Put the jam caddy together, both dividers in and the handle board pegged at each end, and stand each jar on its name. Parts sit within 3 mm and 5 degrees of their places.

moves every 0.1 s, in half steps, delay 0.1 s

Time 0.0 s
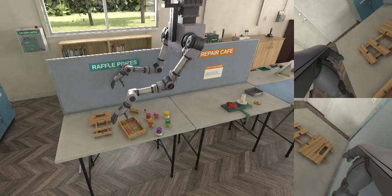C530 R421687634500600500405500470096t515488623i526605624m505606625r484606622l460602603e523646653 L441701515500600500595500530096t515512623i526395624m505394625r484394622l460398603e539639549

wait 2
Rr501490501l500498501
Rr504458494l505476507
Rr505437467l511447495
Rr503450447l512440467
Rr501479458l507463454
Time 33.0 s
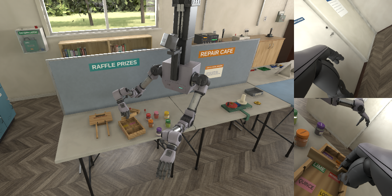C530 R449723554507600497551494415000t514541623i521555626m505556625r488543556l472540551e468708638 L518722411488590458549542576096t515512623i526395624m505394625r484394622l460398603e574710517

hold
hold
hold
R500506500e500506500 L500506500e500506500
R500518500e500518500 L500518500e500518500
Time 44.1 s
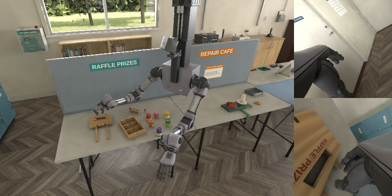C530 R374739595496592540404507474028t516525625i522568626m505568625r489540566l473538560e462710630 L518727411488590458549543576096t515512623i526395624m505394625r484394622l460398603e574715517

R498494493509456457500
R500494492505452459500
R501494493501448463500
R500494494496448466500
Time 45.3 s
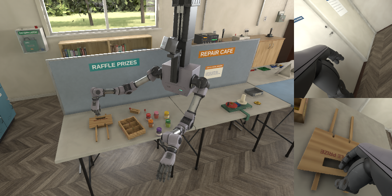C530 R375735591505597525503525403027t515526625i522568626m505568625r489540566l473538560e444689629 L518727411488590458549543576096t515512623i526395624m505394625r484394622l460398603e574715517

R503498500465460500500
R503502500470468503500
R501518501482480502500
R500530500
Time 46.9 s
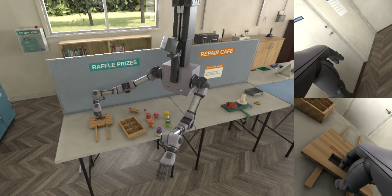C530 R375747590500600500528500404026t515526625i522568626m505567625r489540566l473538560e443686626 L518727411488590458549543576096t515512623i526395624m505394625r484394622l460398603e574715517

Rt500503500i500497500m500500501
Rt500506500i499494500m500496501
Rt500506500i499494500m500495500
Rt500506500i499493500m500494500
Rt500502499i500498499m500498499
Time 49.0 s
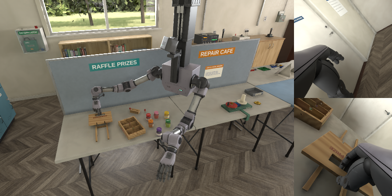C530 R376738590500600501528501404014t515534624i522563625m505563625r488542556l472540551e443686631 L518727411488590458549543576096t515512623i526395624m505394625r484394622l460398603e574715517

R501488496502494507500
R507478493508486515500
R511464488512478525500
R512454484515472530500
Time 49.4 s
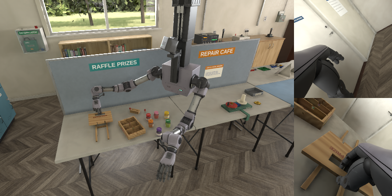C530 R376734589491600504535507406014t515534624i522563626m505563625r488542556l472540551e445688635 L518727411488590458549542576096t515512623i526395624m505394625r484394622l460398603e574715517

R515446478520466537500
R517444475523462543500
R519446477523460543500
R517450478523460543500
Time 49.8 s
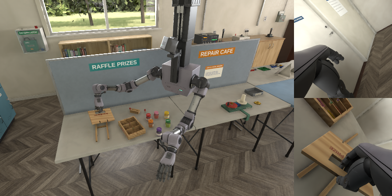C530 R378722585460590514551535422014t515534624i522563626m505563625r488542556l472540551e448692636 L518727411488590458549542576096t515512623i526395624m505394625r484394622l460398603e574715517

R516454479523460546500
R516454479523460546500
R518460481525462544500
R516464479525462544500
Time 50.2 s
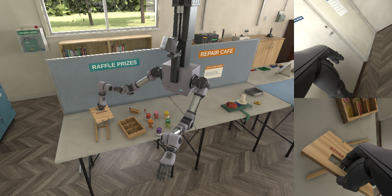C530 R381711580428568511554566448014t515534624i522563625m505563625r488542556l472540551e452700632 L518727411488590458549542576096t515512623i526395624m505394625r484394622l460398603e574715517

R515468481525460544500
R513468482523460546500
R512472484523460546500
R511476485525462544500
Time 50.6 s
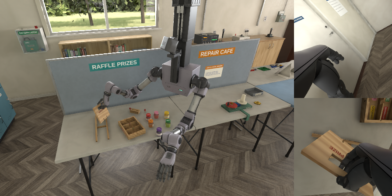C530 R383703575408539496538589476014t515534624i522563625m505563625r488542556l472540551e460708629 L518727411488590458549542576096t515512623i526395624m505394625r484394622l460398603e574715517

R509480487523466540500
R508486488518472533500
R505490491514478526500
R503494494508484518500
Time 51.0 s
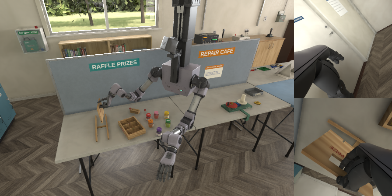C530 R385699572404514477515599499014t515534624i522563625m505563625r488542556l472540551e468714630 L518727411488590458549542576096t515512623i526395624m505394625r484394622l460398603e574715517

R501496496505492510500
hold
R499498499500500500500
hold
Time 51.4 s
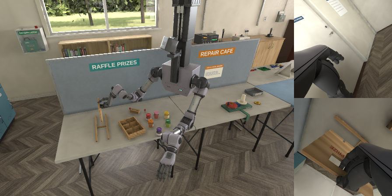C530 R386698571404509472509600502014t515534624i522563625m505563625r488542556l472540551e469715631 L518727411488590458549543576096t515512623i526395624m505394625r484394622l460398603e574715517

hold
B495504504
Rt505530487i498481493m500483492r500501500l500501500 B486512510
B476520516
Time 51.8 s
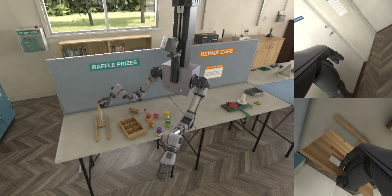C530 R386697570405509471508600502014t515534624i522563626m505563625r488542556l472540551e471715630 L520727411488590458548543576096t515512623i526395624m505394625r484394622l460398603e578715518

B467528522
B460533527
B455537530
R501500501 B452539532
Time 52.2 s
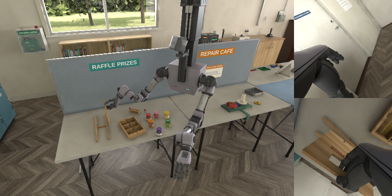C530 R409697561407509465508600503014t515534624i522563626m505563625r488543556l472540551e490715627 L554727413491590457543543580096t515512623i526395624m505394625r484394622l460398603e606715524

B452539532
B453538532
B456536529
B462531525
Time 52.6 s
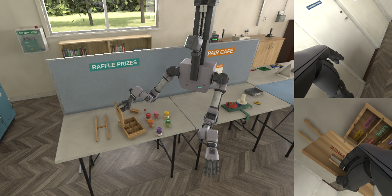C530 R440698553411509456508600504014t515534624i522563626m505563625r488543556l472540551e514715626 L599727419495590456535543583096t515512623i526395624m505394625r484394622l460398603e638715535

B470524520
B480517514
B490509508
hold
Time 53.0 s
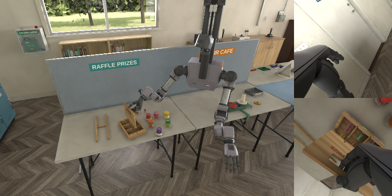C530 R458698550413509451508600504014t515534624i522563626m505562625r488543556l472540551e525715627 L624727425498590456530542585096t515512623i526395624m505394625r484394622l460398603e654715541

hold
hold
hold
hold
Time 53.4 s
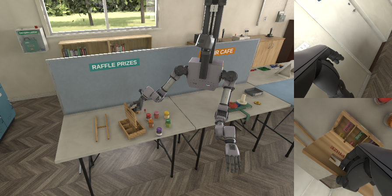C530 R457697549413509451508600504014t515534624i522563626m505562625r488543556l472540551e524715626 L623727424498590456530543585096t515512623i526395624m505394625r484394622l460398603e653715541

Rt503529487i498480492
hold
hold
hold
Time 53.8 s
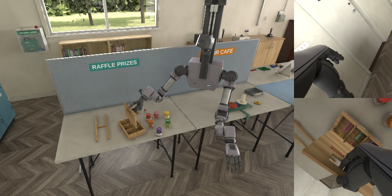C530 R457698549413509451508600504014t514534624i522563626m505563625r488543556l472540551e525715626 L623727424498590456530543585096t515512623i526395624m505394625r484394622l460398603e653715541

R504508498
R507518498
R506524500
R503522500
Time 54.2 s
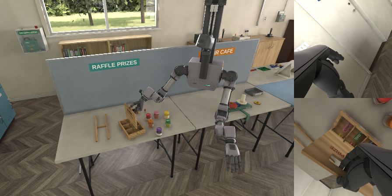C530 R458700549413509451508600504014t514534624i522563626m505563625r488543556l472540551e527717627 L624727424498590456530543585096t515512623i526395624m505394625r484394622l460398603e653715541

R500514500
hold
hold
hold
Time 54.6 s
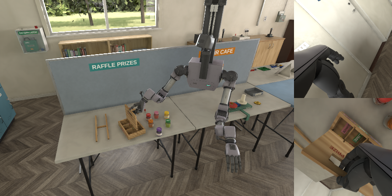C530 R459703549413509451508600504014t514534624i522563626m505563625r488543556l472540551e528718628 L624727424498590456530543585096t515512623i526395624m505394625r484394622l460398603e653715541

R500498500
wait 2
R499498499
hold
R500498500
hold
R500500500
R494508497
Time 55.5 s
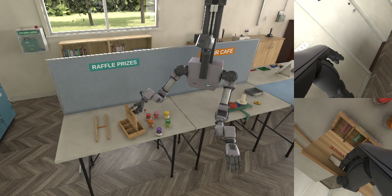C530 R459703549413509451508600504014t514534624i522563626m505563625r488543556l472540551e528717627 L624727424498590456530542585096t515512623i526395624m505394625r484394622l460398603e653715541

R491514498
R493518499
R496518499
R499516499500500503500
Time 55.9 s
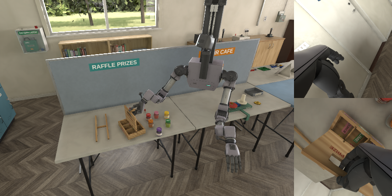C530 R457706548413509451508600504014t514534624i522563626m505563625r488543556l472540551e529718628 L623727424498590456530542585096t515512623i526395624m505394625r484394622l460398603e653715541

R503514500
R506512503499500504500
R506508503
hold
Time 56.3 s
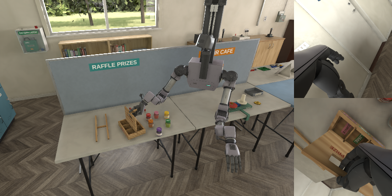C530 R458709549413506451505600504014t514534624i522563626m505563625r488543556l472540551e531720629 L624727424498590456530542585096t515512623i526395624m505394625r484394622l460398603e653715541

R501500501499500501500t505529487m500483491
hold
R500500500
Rt504526489i499482493m500485492
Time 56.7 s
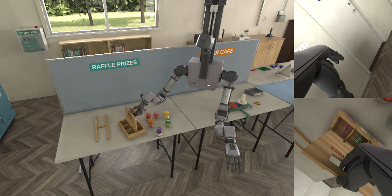C530 R458709549413505451504600503014t515534624i522563626m505562625r488543556l472540551e532720630 L624727424498590456530542585096t515512623i526395624m505394625r484394622l460398603e653715541

R496504496t504521492i499485494m500487494
R493508496t503517494i499487495m500489495
R494510497t503515495i499488496m500491496
R497508497t502514496i499490497
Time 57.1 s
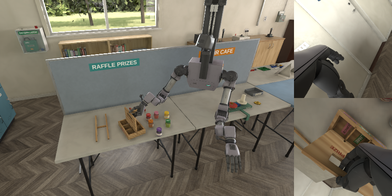C530 R457711548413505451504600503015t515533624i522562625m505562625r488543556l472540551e532720630 L623727424498590456530543585096t515512623i526395624m505394625r484394622l460398603e653715541

R499508499t502513497m500492497
R501510501t502512497i499491497m500493497
R503514503
R506516503t501511497
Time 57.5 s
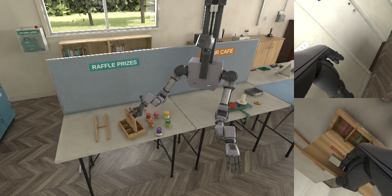C530 R457713548413505451504600503015t515531625i522562625m505562625r488543556l472540551e533721630 L623727424498590456530543585096t515512623i526395624m505394625r484394622l460398603e653715541

R506522503i499493498m500495498
R506526503m500497499
R503512503
R500502500m500495498
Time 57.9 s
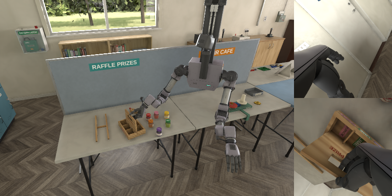C530 R458717549413505451504600503016t515531625i522562625m505562625r488543556l472540551e535722632 L624727424498590456530542585096t515512623i526395624m505394625r484394622l460398603e653715541

hold
R500500500
hold
hold
Rt500506499i500497499m500498499
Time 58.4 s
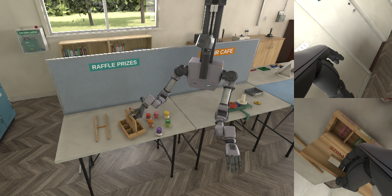C530 R458717549413505451504600503018t515530625i522562626m505562625r488543556l472540551e535722632 L623727424498590456530543585096t515512623i526395624m505394625r484394622l460398603e653715541

Rt500499500i500499500m500499500
Ri500501500m500501500
hold
Rt500499500i500501500m500501500
Ri500501500m500501500
Rt500495500i500505500m500505500
Rr500498505l500498504
Rt500498499r500497506l501497505
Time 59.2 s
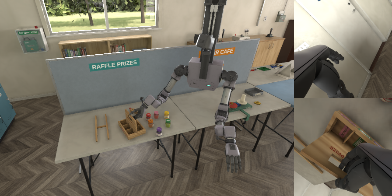C530 R458717549413505451504600503027t515526625i522567625m505567625r488542557l472540552e535722632 L623727424498590456530543585096t515512623i526395624m505394625r484394622l460398603e653715541

Ri500501500m500501500r500497507l501498506
R506500503r500499505l500499504
R513498507r500500504l500500503
R520498513
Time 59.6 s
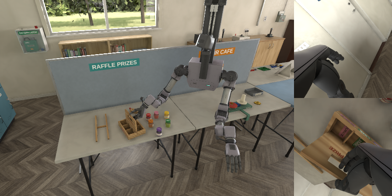C530 R460716549413505451504600503027t515526624i522568625m505568625r489540565l473537558e536722632 L623727424498590456530543585096t515512623i526395624m505394625r484394622l460398603e653715541

R525496514
R529486516
R530474517
R528470517
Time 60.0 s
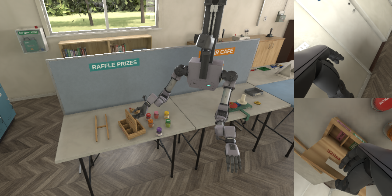C530 R466713553413506451505600503027t515526624i522568625m505568625r489540566l473538559e538723635 L623727424498590456530543585096t515512623i526395624m505394625r484394622l460398603e653715541

R520474513
R514482508
hold
R500498500
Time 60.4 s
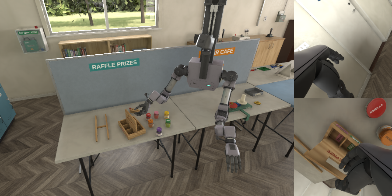C530 R469710555413506451505600503027t515526624i522568625m505568625r489540566l473538559e538723636 L623727424498590456530543585096t515512623i526395624m505394625r484394622l460398603e653715541

hold
hold
Rt500499501i500502501m500499500
Rt500491502i501511502m500493496
Rt500478502i502524502m500479477
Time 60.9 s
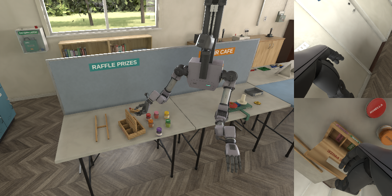C530 R469709555413505451505600503029t515525625i522570626m505567625r489540566l473538559e538723636 L623727424498590456530543585096t515512623i526395624m505394625r484394622l460398603e653715541

Rt500469499i503529499m500477461
Rt500472497i502524497m500488461
Rm500497474
hold
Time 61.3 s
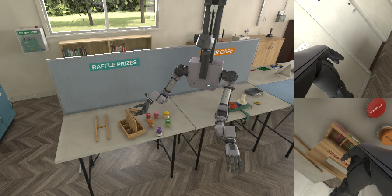C530 R469709555413505451504600503066t515492624i526602626m505544582r489540566l473538559e538723636 L623727424498590456530543585096t515512623i526395624m505394625r484394622l460398603e653715541

Rm500499495
hold
hold
B501500498
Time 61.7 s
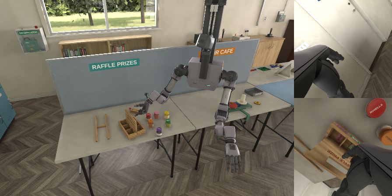C530 R469709555413505451504600503071t515488623i526604625m505544574r489540566l473538559e538723636 L623727424498590456530543585096t515512623i526395624m505394625r484394622l460398603e653715541

B504502491
B508505480
B512508469
B516510459
